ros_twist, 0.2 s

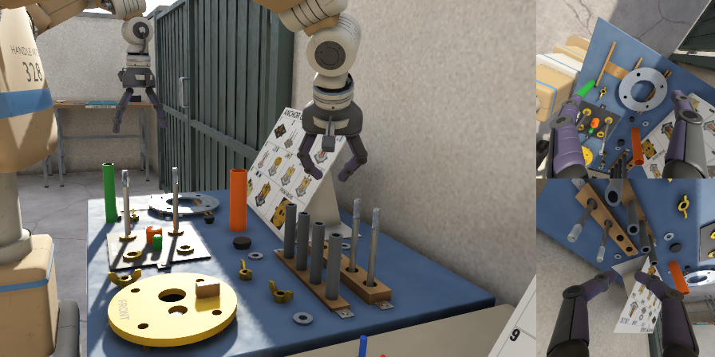R 558 -251 202, 28 41 -87, -82 58 1, 25, tips 0 -21 146, 0 21 147. L 306 299 221, 0 0 -100, 86 50 0, 126, tips 0 75 146, 0 -74 147. Base. Camera 182 -869 367, 38 89 -24, 92 -38 3

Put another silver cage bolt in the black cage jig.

right_twist: {linear: {x: 0.137, y: -0.196, z: -0.032}, angular: {x: 0.00, y: -0.02, z: -0.47}}
right_gripper: {position: 0.025}
right_thumb: {thumb_x: 0.000, thumb_y: 0.000, thumb_z: 0.000}
right_index: {index_x: 0.000, index_y: 0.000, index_z: 0.000}
left_twist: {linear: {x: 0.000, y: 0.000, z: 0.000}, angular: {x: 0.00, y: 0.00, z: 0.00}}
left_gripper: {position: 0.126}
left_thumb: {thumb_x: 0.000, thumb_y: 0.000, thumb_z: 0.000}
left_index: {index_x: 0.000, index_y: 0.000, index_z: 0.000}
cmd_vel: {linear: {x: 0.000, y: 0.000}, angular: {z: 0.00}}
